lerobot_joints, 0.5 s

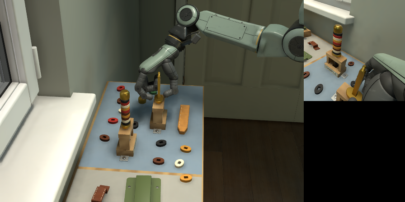R joints 5 3 91 39 -81 -35, 512 120 85, -26 30 -92, 80 60 -3, 17, tips 22 31 129, 23 81 131, 8 52 88, -13 48 78. Torso joints 772. Camera 33 1152 813, 37 -76 -54, -90 -43 0
{"j1.pos": 5.2, "j2.pos": 3.3, "j3.pos": 91.2, "j4.pos": 39.0, "j5.pos": -80.6, "j6.pos": -35.5, "grip.pos": 14, "thumb_x.pos": 22.4, "thumb_y.pos": 30.8, "thumb_z.pos": 128.5, "index_x.pos": 22.8, "index_y.pos": 81.2, "index_z.pos": 130.9, "middle_x.pos": 7.9, "middle_y.pos": 52.1, "middle_z.pos": 87.9, "ring_x.pos": -13.5, "ring_y.pos": 48.3, "ring_z.pos": 78.4, "t1.pos": 772.1}

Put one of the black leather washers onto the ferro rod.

{"j1.pos": 7.3, "j2.pos": 8.5, "j3.pos": 85.1, "j4.pos": 41.5, "j5.pos": -84.8, "j6.pos": -40.8, "grip.pos": 18, "thumb_x.pos": 22.4, "thumb_y.pos": 27.9, "thumb_z.pos": 128.5, "index_x.pos": 22.8, "index_y.pos": 84.3, "index_z.pos": 129.9, "middle_x.pos": 7.9, "middle_y.pos": 52.2, "middle_z.pos": 89.4, "ring_x.pos": -13.5, "ring_y.pos": 48.4, "ring_z.pos": 79.8, "t1.pos": 772.1}
